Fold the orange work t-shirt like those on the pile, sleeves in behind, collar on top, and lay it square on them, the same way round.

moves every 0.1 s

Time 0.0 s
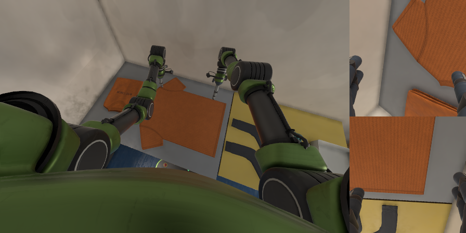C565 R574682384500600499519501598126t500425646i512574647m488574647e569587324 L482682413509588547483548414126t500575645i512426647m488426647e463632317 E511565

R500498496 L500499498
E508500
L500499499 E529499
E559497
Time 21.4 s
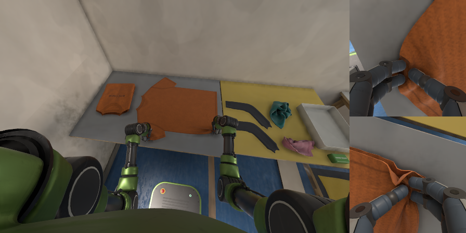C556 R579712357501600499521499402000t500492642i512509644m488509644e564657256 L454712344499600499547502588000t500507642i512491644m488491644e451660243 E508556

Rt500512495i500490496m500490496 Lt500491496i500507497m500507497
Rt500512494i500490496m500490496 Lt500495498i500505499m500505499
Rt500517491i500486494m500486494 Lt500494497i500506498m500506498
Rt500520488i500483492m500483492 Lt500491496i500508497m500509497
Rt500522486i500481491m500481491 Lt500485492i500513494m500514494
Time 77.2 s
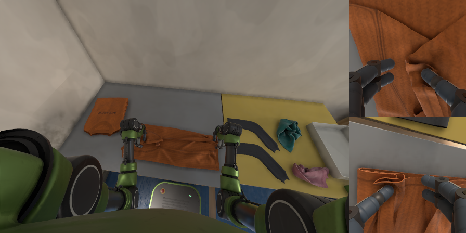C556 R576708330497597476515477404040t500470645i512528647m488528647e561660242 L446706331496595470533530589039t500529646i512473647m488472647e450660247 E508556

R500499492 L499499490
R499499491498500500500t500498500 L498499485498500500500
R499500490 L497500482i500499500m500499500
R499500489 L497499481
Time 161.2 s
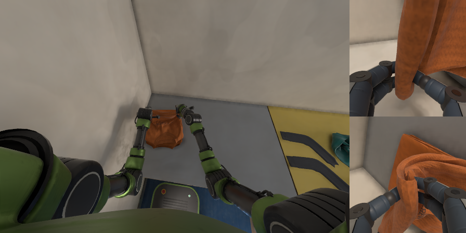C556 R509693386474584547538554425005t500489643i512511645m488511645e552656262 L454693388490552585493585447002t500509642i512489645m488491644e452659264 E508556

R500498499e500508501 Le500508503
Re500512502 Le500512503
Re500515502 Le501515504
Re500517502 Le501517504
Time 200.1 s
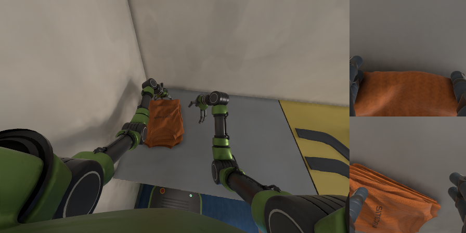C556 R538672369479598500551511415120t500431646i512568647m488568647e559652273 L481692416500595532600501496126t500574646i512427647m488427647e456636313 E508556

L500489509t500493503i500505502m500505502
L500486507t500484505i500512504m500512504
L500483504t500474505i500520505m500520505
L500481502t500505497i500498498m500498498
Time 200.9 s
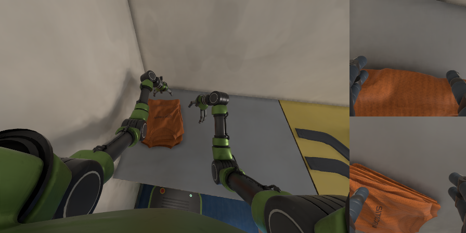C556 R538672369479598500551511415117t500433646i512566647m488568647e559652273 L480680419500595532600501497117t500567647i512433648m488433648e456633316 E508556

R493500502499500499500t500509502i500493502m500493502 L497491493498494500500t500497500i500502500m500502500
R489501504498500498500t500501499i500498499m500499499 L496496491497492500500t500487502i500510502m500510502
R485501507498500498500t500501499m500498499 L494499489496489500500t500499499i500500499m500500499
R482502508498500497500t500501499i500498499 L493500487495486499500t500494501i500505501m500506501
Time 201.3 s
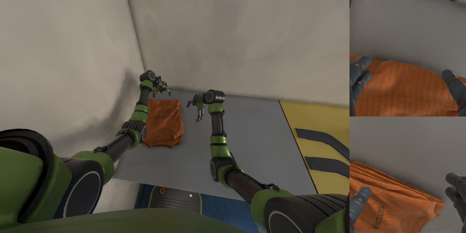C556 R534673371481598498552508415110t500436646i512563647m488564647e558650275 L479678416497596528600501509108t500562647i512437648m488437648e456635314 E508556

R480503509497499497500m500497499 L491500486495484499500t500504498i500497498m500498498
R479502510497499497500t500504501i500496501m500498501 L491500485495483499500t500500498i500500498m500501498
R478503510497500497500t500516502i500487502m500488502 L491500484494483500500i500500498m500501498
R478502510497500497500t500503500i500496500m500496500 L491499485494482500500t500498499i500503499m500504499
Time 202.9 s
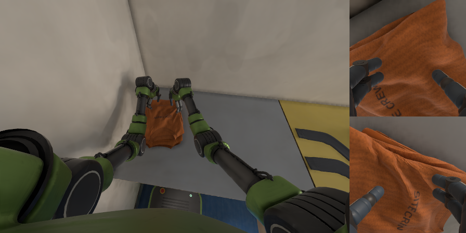C556 R503679386498598481553485416069t500457646i512542646m488543647e540632298 L465679395490599491558513581071t500544646i512455646m488458646e454644302 E508556

R483502508498500497500i500497500m500497500 L493499488496486500500t500496500i500505500
R486501506498500498500t500512498i500490499m500491499 L494499489496489499500t500495499i500504500m500505500
R490500503t500501500i500498500m500497500 L496500492497492500500t500484498i500512499m500513499
R495500501 L498500494498495500500t500496500i500503500m500503500
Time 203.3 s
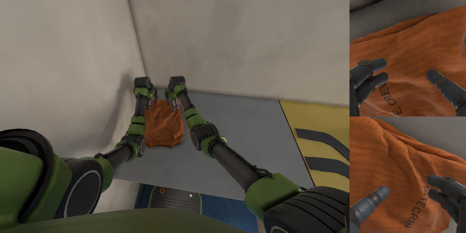C556 R498679389500598479552482417057t500463645i512537646m488538646e536625303 L462680391492599486546516587051t500533644i512464646m488466646e454645300 E508556

R498500500500500500500 Lt500504501m500497501
Ri500502500 Li500497501m500494501
hold
L500499499i500499500
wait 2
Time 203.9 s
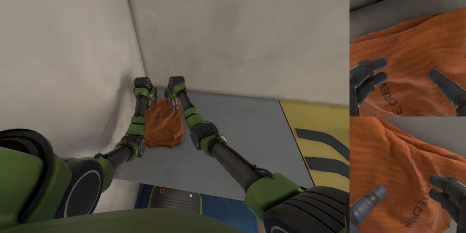C556 R497679389500598479552482417062t500460646i512539646m488538647e535624304 L462680391492599485545517588062t500540646i512461647m488461647e454645300 E508556

hold
R502499498
hold
hold
hold
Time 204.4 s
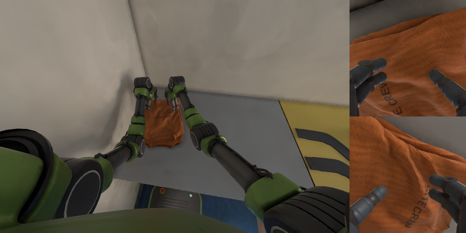C556 R498680389500598479552482417062t500460646i512539646m488538647e535624304 L462680391492599485545517588062t500540646i512461647m488461647e453645300 E508556

B501500500
B507500500
B518500500
B529500499
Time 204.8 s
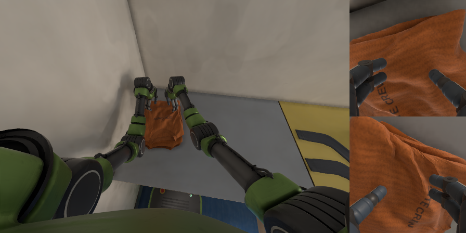C556 R498679390501598480552482417062t500460646i512539646m488538647e535624305 L462679392492599486545516588062t500540646i512461647m488461647e454645301 E508556

B537500499
B541500500
B538500500
B530500499
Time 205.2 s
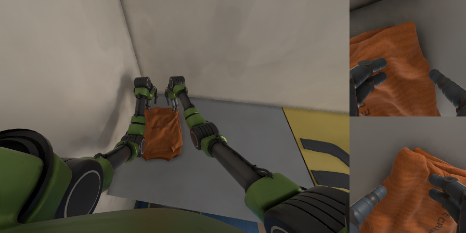C556 R498680388500598478552481417062t500460646i512539646m488538647e535624302 L462680390492599485545517588062t500540646i512461647m488461647e453645299 E508556

B519500499
hold
hold
hold
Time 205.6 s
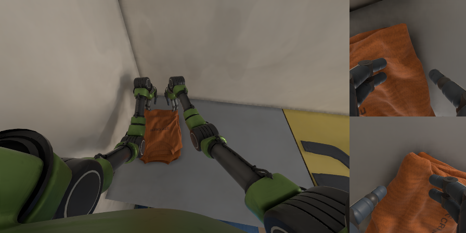C556 R497679388500598479552482417062t500460646i512539646m488538647e535625302 L462679390492599485545517588062t500540646i512461647m488461647e453645299 E508556

L501499500
R502501502
hold
hold
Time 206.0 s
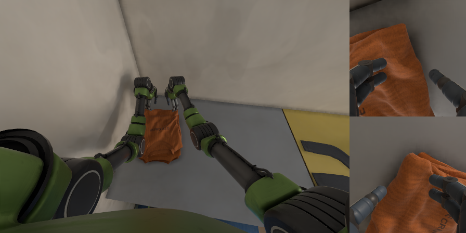C556 R498680389500598479552482417062t500460646i512539646m488538647e535624303 L462680391492599485545517588062t500540646i512461647m488461647e453645300 E508556

hold
hold
hold
hold
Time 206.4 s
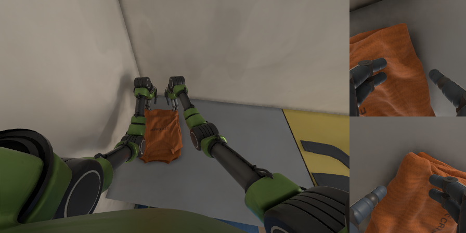C556 R498679389500598479552482417062t500460646i512539646m488538647e535624304 L462679391492599485545517588062t500540646i512461647m488461647e454645300 E508556

hold
R500506499 L500506499
R500513499 L500513499499500501500
R499517499499500499500 L499518498
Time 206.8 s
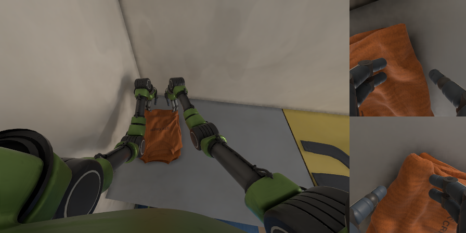C556 R498683389501598479552482417062t500460646i512539646m488538647e535624304 L462683391492598484545518588062t500540646i512461647m488461647e453645300 E508556

R499517500 L500517499499500501500
R499515500 L500515499
R500514499500499500500 L500513499499499501500
R500512499 L500512499
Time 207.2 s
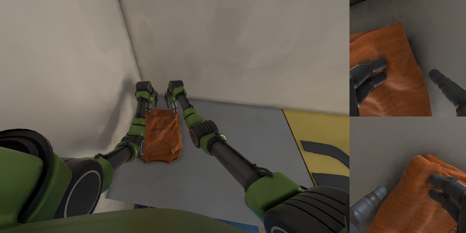C556 R497688389501597478552480417062t500460646i512539646m488538647e534622305 L462688391491598483545519588062t500540646i512461647m488461647e454646299 E508556

R500510499 L500511499499500500500
R500509499500500500500 L500509499
R501507499 L500507499500500500500
R501506499 L501506499
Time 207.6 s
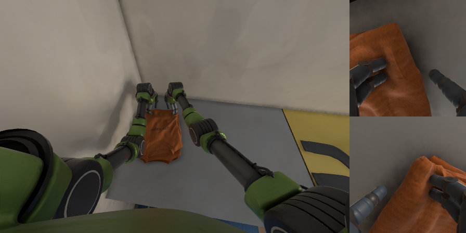C556 R497692390502597477553480417062t500460646i512539646m488538647e534620306 L461692391491598482544520587062t500540646i512461647m488461647e453646300 E508556

R501505499 L501505499
Ri500500501 L501503499
R501503498i500499501 L501503499
hold
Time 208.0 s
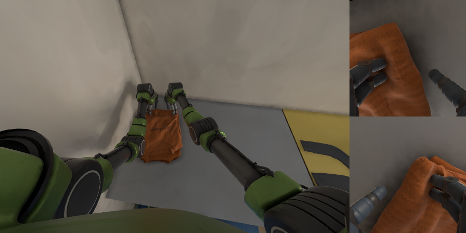C556 R497693390502597477553480417062t500460646i512540646m488539646e533619308 L461693391491598482544520587062t500540646i512461646m488461647e454645300 E508556

Lm500499500
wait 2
Li500501501
R502502498500500500500t500502500i500498500m500498500 L500502498500500500500t500498499i500502500m500502500
R502501497498500499500t500510499i500493500m500493500 L500501498498500501500t500490498i500508499m500508499
R502501497t500501500i500499500m500499500 L500501497t500499500i500501500m500501500
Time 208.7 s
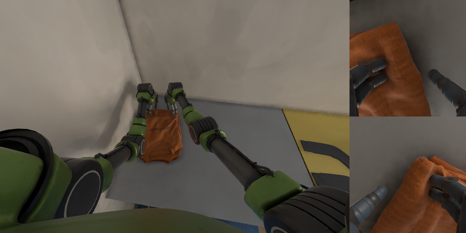C556 R497692390503597476552478418058t500463645i512538646m488537647e533618309 L461693391490598481544522587058t500537645i512462646m488462646e454645301 E508556

R502501497498499499500t500510498i500491499m500491499 L500500497498500501500t500490499i500509500m500508500
R502501497t500500501i500498500m500497500 L499500496t500500501i500502501m500502501
R502500496499499499500t500505500i500496501m500496500 L499500496499500501500t500495500i500504500m500504500
R503501496499500500500t500511498i500490500m500491499 L499501497499500501500t500488498i500511499m500511499
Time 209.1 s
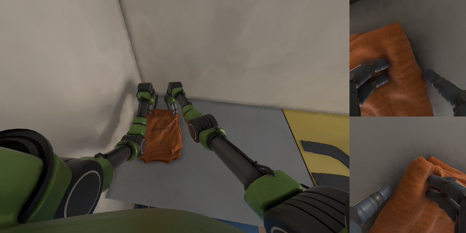C556 R497693389504596474553475419050t500468645i512536646m488533646e533616309 L461693390489597479544524587050t500532645i512465646m488466646e454645301 E508556

R503500496499500500500t500501500i500500501m500499500 L500501497t500479494i500517497m500517497
R503501496499500500500t500506499i500494499m500494499 L500500497499500500500t500475491i500522495m500522495
R502501496499500499500t500511497i500488498m500489498 L500500497499500500500t500485495i500517496m500517496
R502501496499500499500t500519494i500484497m500484497 L500501497499500500500t500495499i500509498m500509498
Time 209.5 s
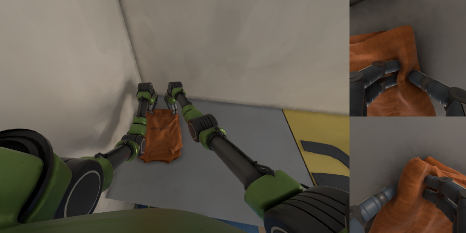C556 R498692388505596472552474419038t500474644i512532646m488529646e533616310 L460693390488597477543526586011t500510639i512481643m488481644e454645302 E508556

R502500496 L500500496499500501500t500507504i500498502m500499501
R502500496499499500500t500507499 L500500496t500515506i500491504m500492503
R502500496t500499502i500495500m500497500 L500500496499500501500t500517506i500489504m500490504
R502500496499500500500 L499500496i500492503
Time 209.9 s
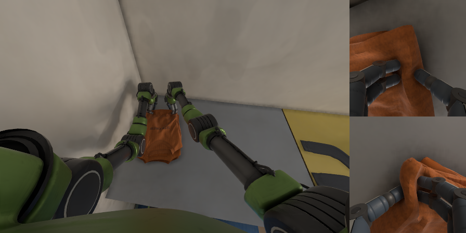C556 R498692387506595471553472420013t500489641i512521644m488517644e532616309 L460692389487596476543527586024t500521644i512480645m488481645e454645301 E508556

R502500496t500494502i500499501m500502501 L499500495498500500500t500505501i500493502m500492502
R503500495499500499500t500491503i500501502m500504502 L499500495t500497500i500500501m500500501
R503500495t500490503i500502502m500506502 L499500495t500490498i500506499m500506499
R503500495t500497502i500503502m500503502 L499500495t500482494i500513496m500514496
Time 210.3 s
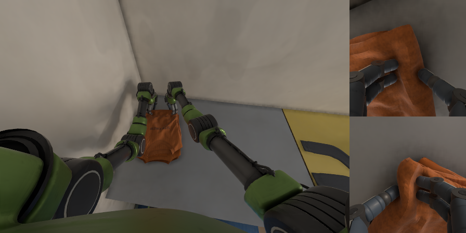C556 R499692387507595470552471420023t500479644i512520645m488520646e533616309 L460692388487596474543529586026t500522645i512479646m488478646e454645301 E508556

R502500495t500505499i500499500m500497499 L499500495t500474488i500520493m500521493
R503500494499500500500t500515495i500493498m500489497 L500500496500500501500t500477489i500519493m500520493
Rt500524489i500484495m500482493 L500500496t500487494i500512496m500513496
R503500495t500526486i500480492m500479491 L500500496t500490496i500510497m500510497
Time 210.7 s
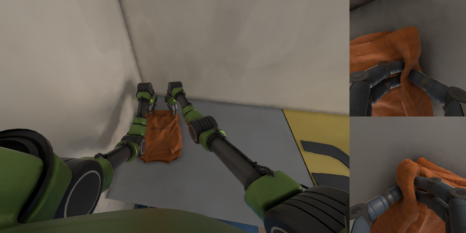C556 R499692386507595469552470420007t500490641i512515644m488513644e533618308 L459692387486596474543529585004t500509640i512489643m488489644e454645300 E508556

R502500495t500519490i500483494m500483493 L499501495t500491497i500508498m500508497
R503501495t500519490i500483494m500482493 L498501495t500485493i500513495m500513494
R503500495501500501500t500520489 L498501495500500499500i500513495m500513495
R503500495i500483493m500482492 Lt500485493
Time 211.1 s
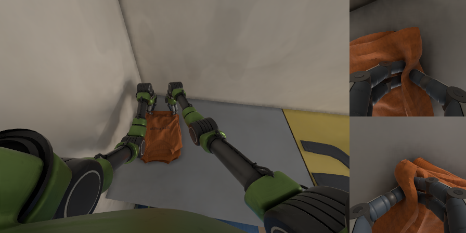C556 R499692385507595469552470420004t500491641i512513643m488512644e533620307 L459692386486596474543529586004t500510641i512489644m488489644e453646299 E508556

Rt500520490i500484494m500482493 L499501496t500486494i500511496m500512496
Rt500519490i500485494m500483493 Lm500511496
Rt500518491i500486495m500484494 Lt500487495i500510497m500510496
Rt500521488i500483493m500481491 Lt500480490i500516493m500516493
Rt500522488 Lt500478488i500517492m500517492
Lt500477487i500518491m500518491
Li500519491
Rm500480491 Lm500519491
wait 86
R501500498 L500500497
